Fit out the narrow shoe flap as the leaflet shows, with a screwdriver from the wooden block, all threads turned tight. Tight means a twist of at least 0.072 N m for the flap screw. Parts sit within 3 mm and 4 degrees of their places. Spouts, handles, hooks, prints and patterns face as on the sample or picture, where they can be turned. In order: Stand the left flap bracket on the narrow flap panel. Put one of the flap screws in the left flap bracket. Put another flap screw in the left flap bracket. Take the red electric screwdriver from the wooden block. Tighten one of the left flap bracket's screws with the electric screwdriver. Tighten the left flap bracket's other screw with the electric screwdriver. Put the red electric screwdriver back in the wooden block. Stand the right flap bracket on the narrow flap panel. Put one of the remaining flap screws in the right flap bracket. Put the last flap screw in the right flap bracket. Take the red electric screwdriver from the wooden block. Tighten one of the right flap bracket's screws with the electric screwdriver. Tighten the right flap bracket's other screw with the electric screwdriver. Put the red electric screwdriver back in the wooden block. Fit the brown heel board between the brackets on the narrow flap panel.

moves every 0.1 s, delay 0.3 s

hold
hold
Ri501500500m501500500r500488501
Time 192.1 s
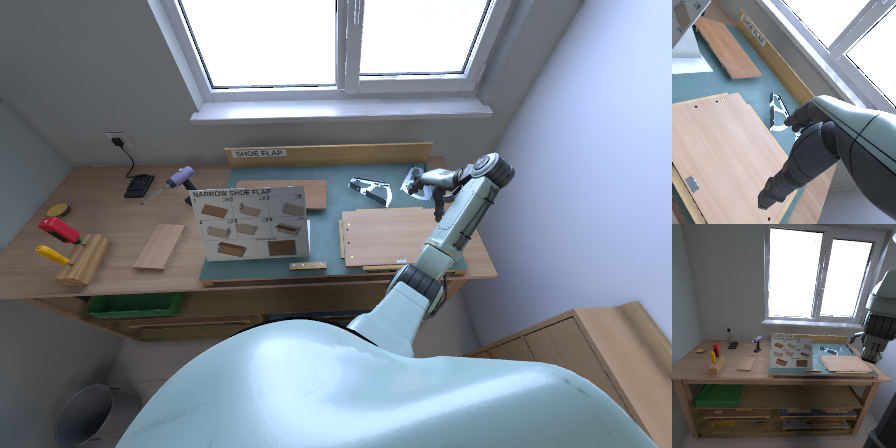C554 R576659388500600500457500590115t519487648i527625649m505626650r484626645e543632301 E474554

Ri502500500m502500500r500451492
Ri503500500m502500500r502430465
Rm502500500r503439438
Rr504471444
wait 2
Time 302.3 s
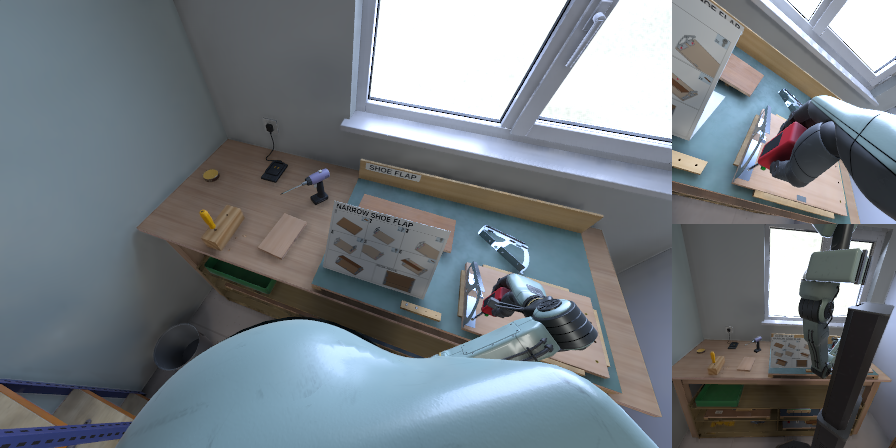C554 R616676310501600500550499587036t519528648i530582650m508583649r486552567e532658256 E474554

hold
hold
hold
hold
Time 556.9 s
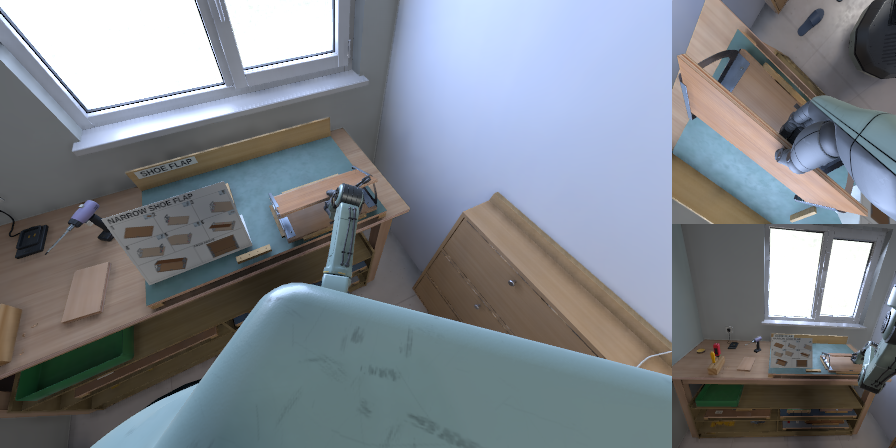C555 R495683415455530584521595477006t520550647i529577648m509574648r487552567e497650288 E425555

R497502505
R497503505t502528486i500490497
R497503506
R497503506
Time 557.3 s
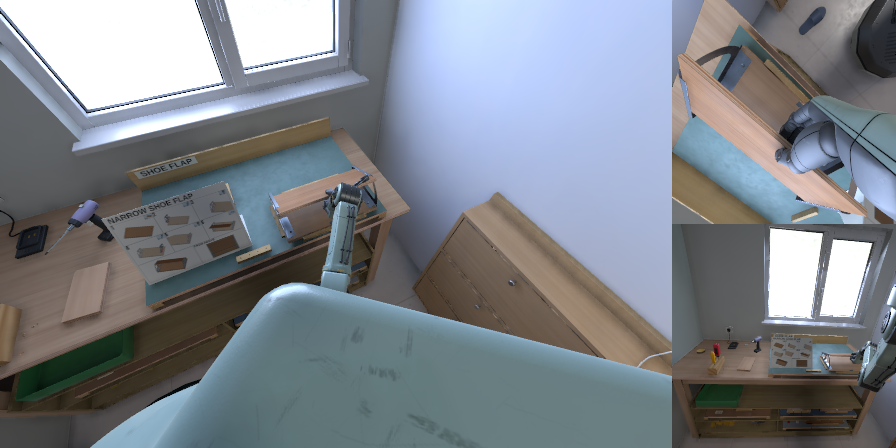C555 R494684417455529584521595478006t520550647i529577648m509574648r487552567e496649289 E425555

R497503506
R497502505
R497502505501500500500
R497502505
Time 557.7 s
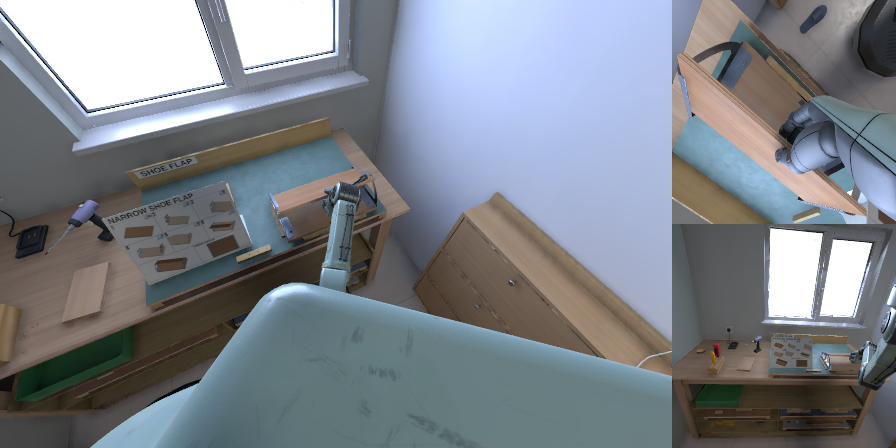C555 R493686419455529584521595478006t520550647i530577648m509574648r487552567e496648291 E425555

R497502505
R497502505
R497502506
R497502506
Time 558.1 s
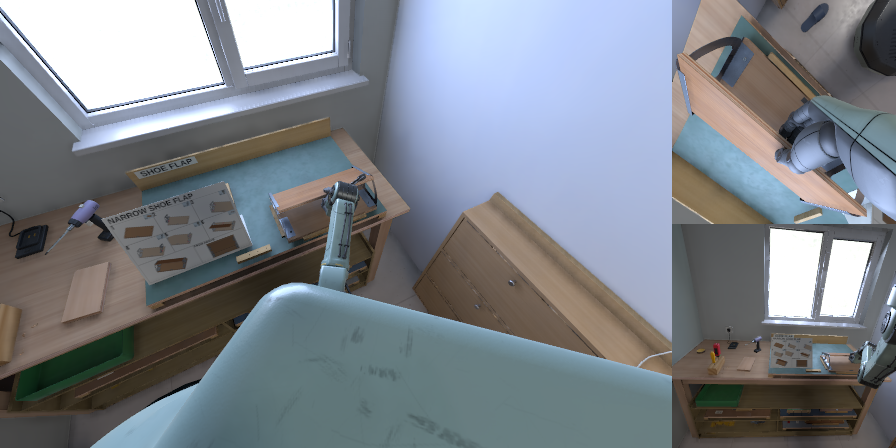C555 R492686421455529584521595479006t520550647i530577648m509574648r487552567e496647293 E425555

R497502505
R498502505
R498502505
R498502504
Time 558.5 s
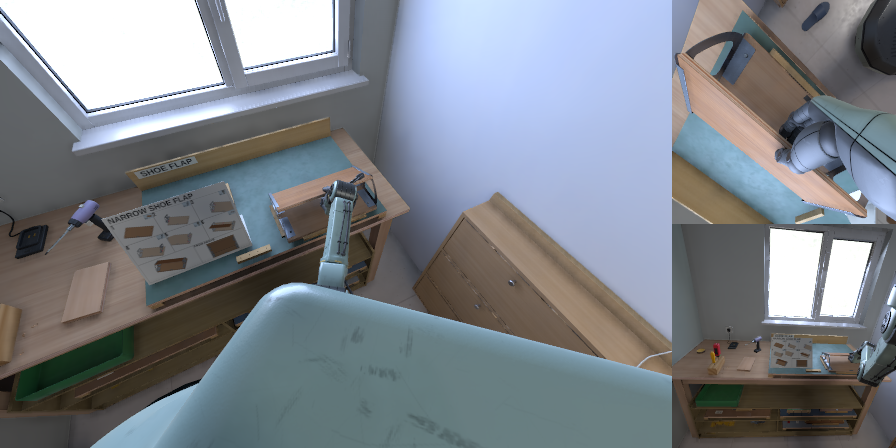C555 R491687423455529584521595478006t520550647i530577648m509574648r487552567e495646294 E425555

R498502504
R497502505
R500500501
hold
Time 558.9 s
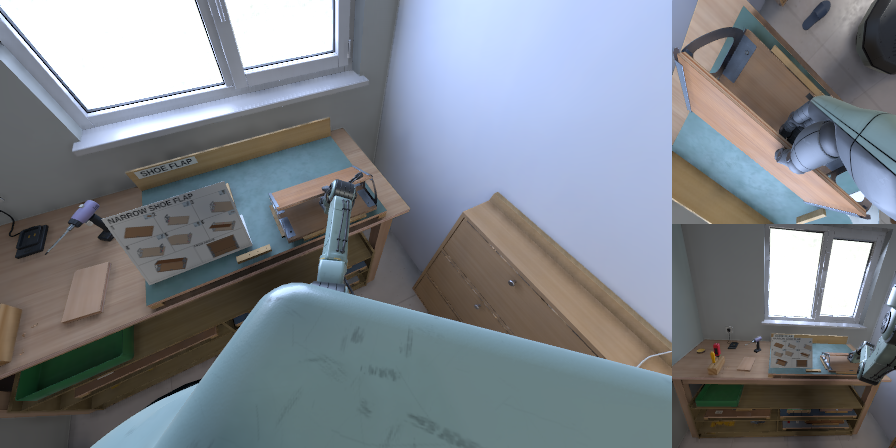C555 R490688425455529584521595479006t520550647i530576648m509574648r487552567e495645296 E425555

hold
hold
hold
hold
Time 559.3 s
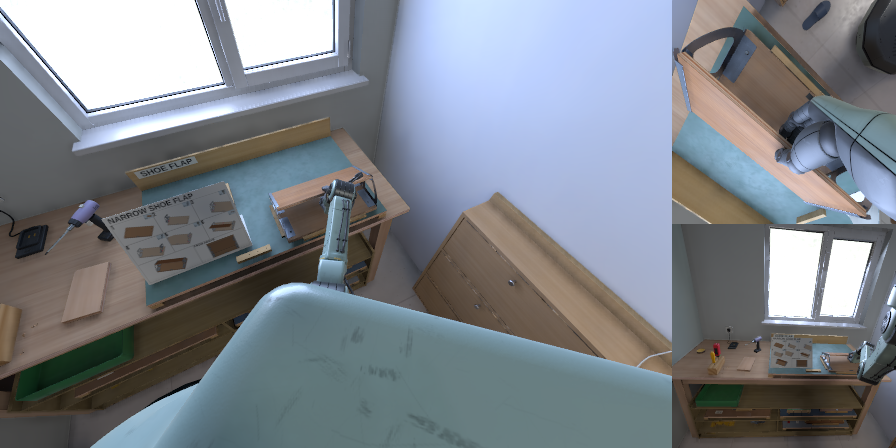C555 R490688424455529584521595478006t520550647i530577648m509574648r487552567e495645295 E425555

R500500500
hold
hold
hold
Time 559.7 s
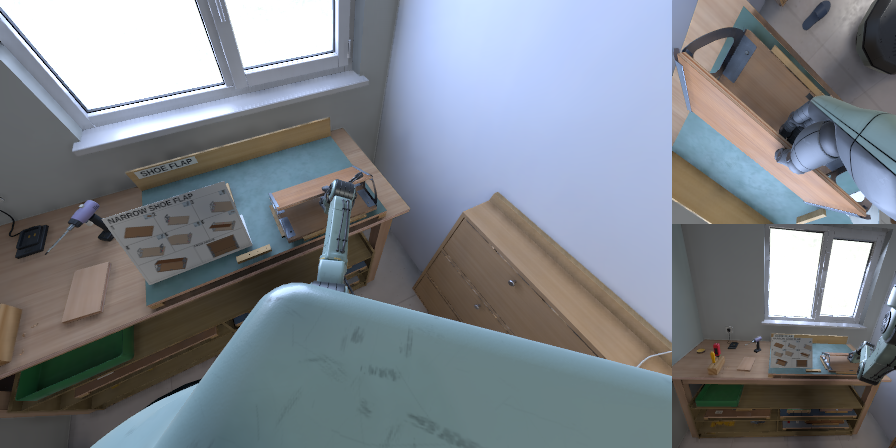C555 R490688424455529584521595478006t520550647i530577648m509574648r487552567e495645295 E425555

R500500501500500500500t500525489i499492498m498486494
Rt500511496i500497499m499494498
Rt500499500i500501500m501500500
Rm501501500
Ri500501500
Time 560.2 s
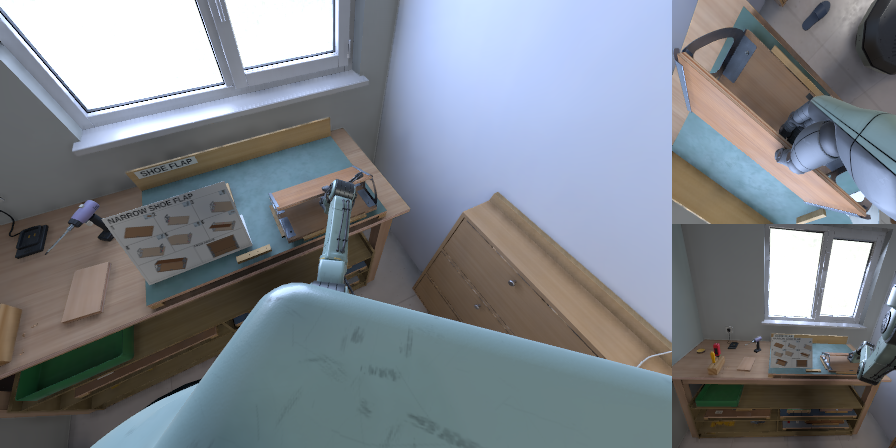C555 R490688424455529584521595478008t520549648i530577648m508575648r487552567e495645296 E425555

Rt500500499i500501500m500501500
Rt500498500i500502500m500502500
Rt500492500i500507501m500507500r500499502
Rt500483501i500512502m499511501r500497507
Rt500484501m499508501r500497508
Ri500505501m499503501r500498508
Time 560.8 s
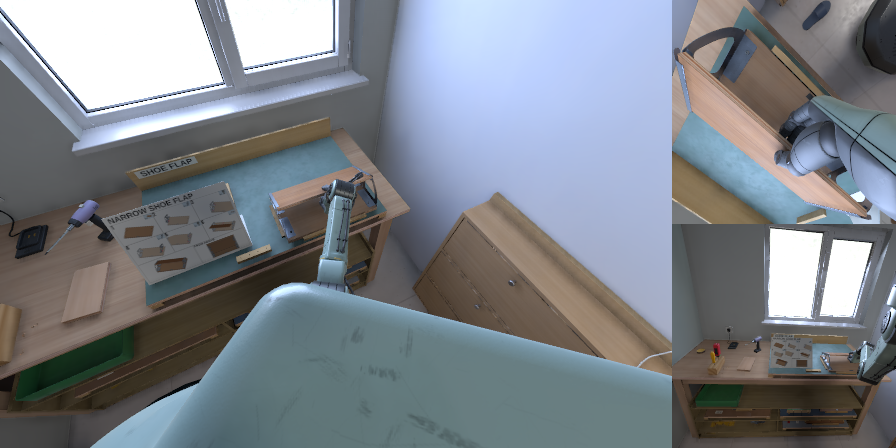C555 R490688425455529584521595479015t520545647i530581648m509578648r487552568e495645295 E425555

Rm500499501r500499506
Rt500498500i500499500m500498500
Ri500498500m500498500r500500502
Ri500497500
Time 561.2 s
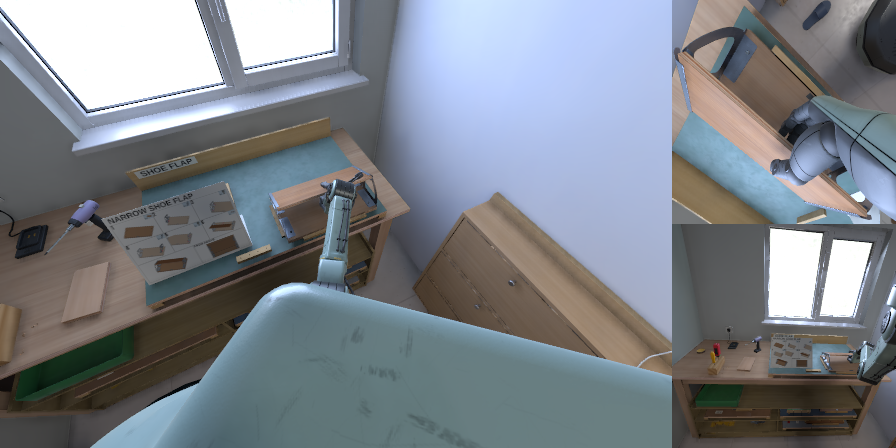C555 R490688425455529584521595479039t519530648i531590650m508586650r487548577e495645295 E425555

Ri500497500
Ri500497500
hold
Ri500497500
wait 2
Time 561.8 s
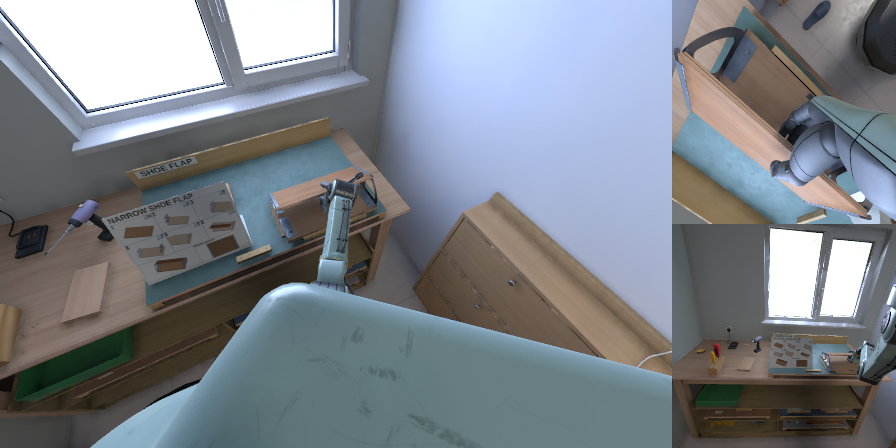C555 R490688425455529584521595478036t519529648i530585650m508584650r487548579e495645295 E425555

hold
R504497492
R509494483
R513489476
R515483472
R515479472
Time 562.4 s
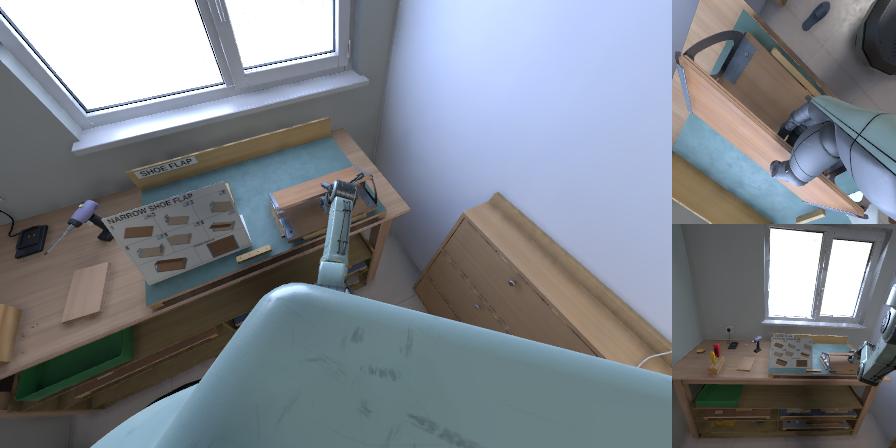C555 R492687421455529584521595478036t519529648i530584650m508584650r487548579e496647292 E425555

R513478475
R509481482
R507486488500500500500
R503493494
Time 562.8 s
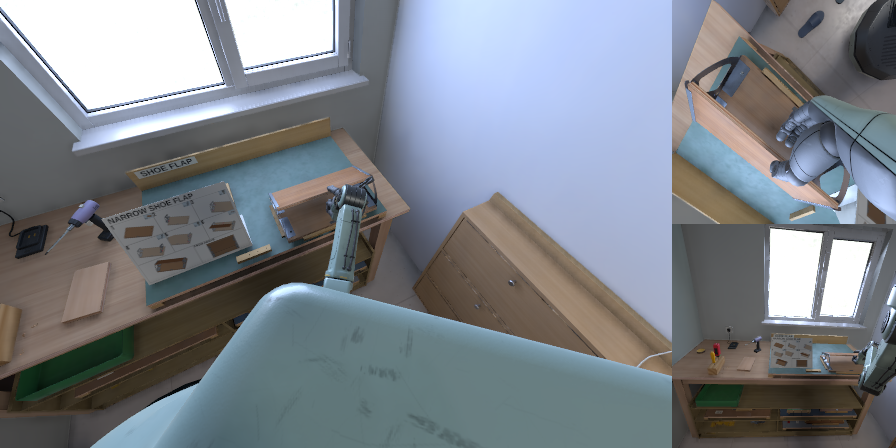C555 R499678409455529585521595478036t519529648i530584650m508584650r487548579e498653283 E425555

hold
R500499500
hold
hold
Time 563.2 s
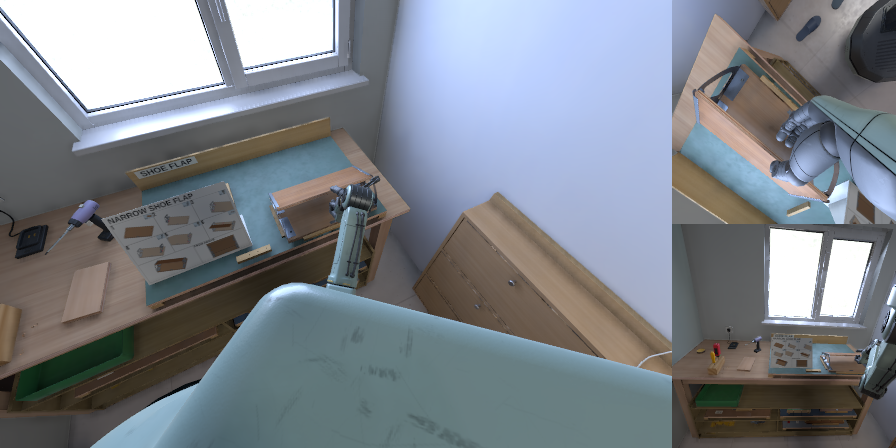C555 R501675406455529585521595478036t519529648i530584650m508584650r487548579e498654281 E425555

hold
hold
hold
hold
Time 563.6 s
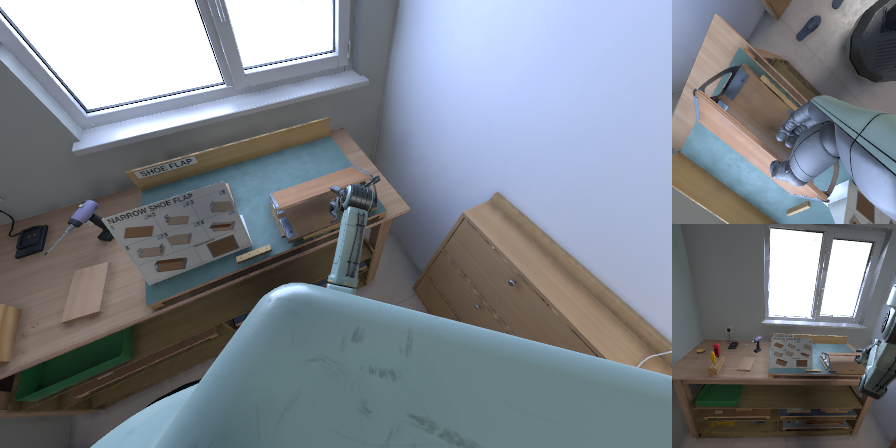C555 R501674406455529585521595478036t519529648i530584650m508584650r487548579e498654281 E425555

hold
hold
hold
hold
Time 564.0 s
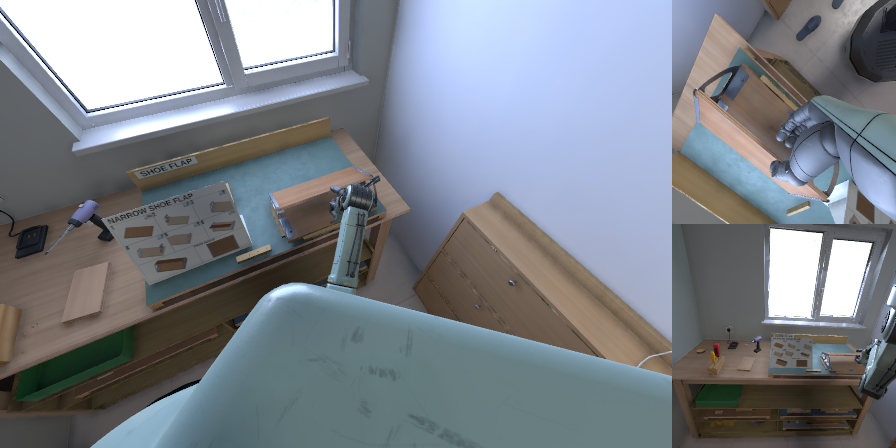C555 R501674406455529585521595478036t519529648i530584650m508584650r487548579e498654281 E425555

done
